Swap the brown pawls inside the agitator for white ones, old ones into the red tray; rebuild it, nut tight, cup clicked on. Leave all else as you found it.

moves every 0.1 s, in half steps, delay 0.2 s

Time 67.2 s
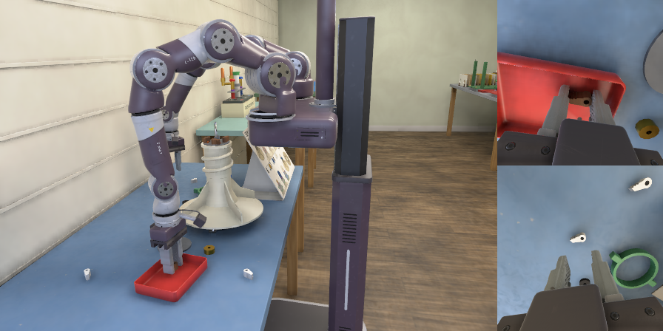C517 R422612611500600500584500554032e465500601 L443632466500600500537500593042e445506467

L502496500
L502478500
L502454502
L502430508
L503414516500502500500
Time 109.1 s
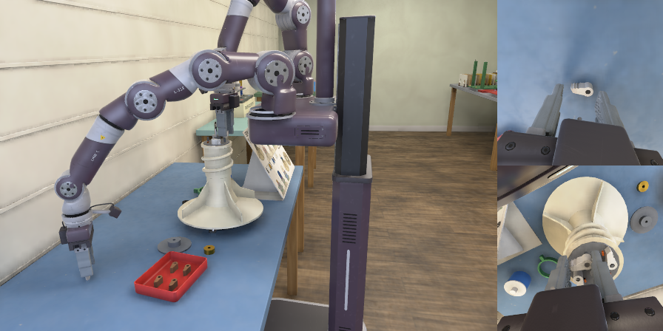C517 R480562546500600500453500412031e512446566 L389629464500600500472500596046e437524475

R502506502 L496508501500502500500
R502508500 L500510500
R502510502 L502510500
R502510502 L502510500
R502508502 L500508502
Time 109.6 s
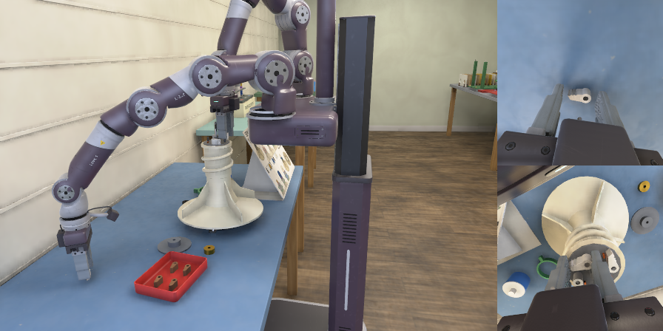C517 R480565546500600500453500412031e510447565 L388632464501600500473500596046e438528476

R502510502 L502510502
R502508502 L500510500
L500508500
R502500502 L502496502
hold
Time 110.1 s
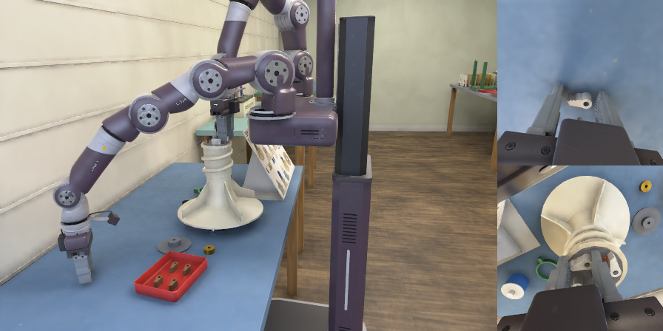C517 R480566546500600500453500412031e509448564 L388634464500600500473500596046e438532476

hold
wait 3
L500498500
L500500500
L500502500
L502506502
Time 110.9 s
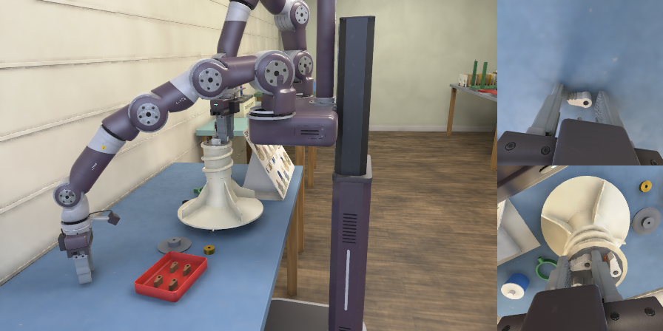C517 R480566546500600500453500412031e509448564 L388634464500600500473500596046e438531476

L502508502
L502508502
L502498500
hold
hold
